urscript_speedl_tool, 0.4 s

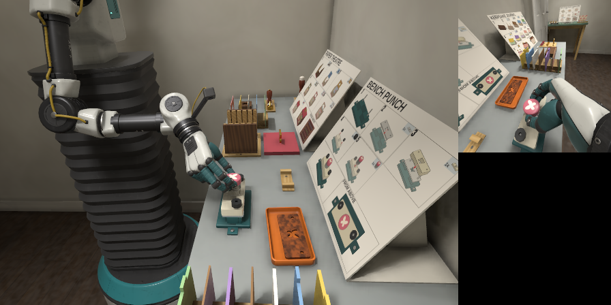R -21 367 557, 65 76 -6, -8 0 -100, 33, tips 15 23 124, 23 71 125, 6 72 125, -10 42 56, -22 42 51. Base. Camera 460, -3 47 88, 100 7 0

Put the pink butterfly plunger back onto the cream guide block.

speedl(in_tool([-0.013, -0.001, 0.015, 0.00, 0.00, 0.00]), a=5)
rq_move(206)
set_thumb([0.000, 0.000, 0.000])
set_index([0.000, 0.000, 0.000])
set_middle([0.000, 0.000, 0.000])
set_ring([-0.001, 0.003, -0.002])
set_little([0.000, 0.000, 0.000])
set_base([0.000, 0.000, 0.000])
